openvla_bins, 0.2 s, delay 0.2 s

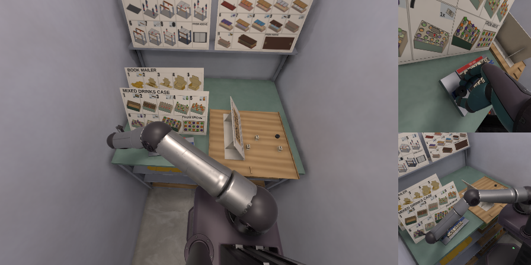R -300 81 894, 2 51 86, 85 -46 26, 25, tips 16 25 124, 24 65 125, 5 65 125, -10 43 56, -22 42 50. Base. Head 3 57. Camera 842, 0 -54 -84

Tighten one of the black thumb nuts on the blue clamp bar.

128 128 128 128 125 123 87 128 129 128 128 128 128 128 128 128 128 128 128 128 128 130 128 128 128 128 128
